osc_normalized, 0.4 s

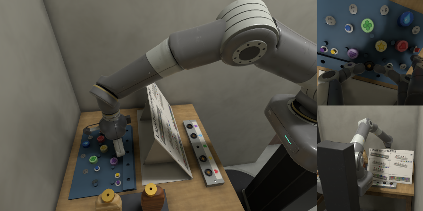R 733 22 856, 0 0 -100, 45 -89 0, 21, tips 0 -25 157, 30 113 166, 0 19 160, -30 116 164. Base. Camera 561 451 1451, 2 -77 -64, -100 -5 4

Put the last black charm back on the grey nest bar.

[0.001, 0.003, 0.061, 0.000, 0.000, 0.000, 0.95, 0.000, 0.009, -0.001, 0.000, 0.000, 0.000, 0.000, -0.006, -0.003, 0.000, 0.002, -0.008, 0.000, 0.000, 0.000]
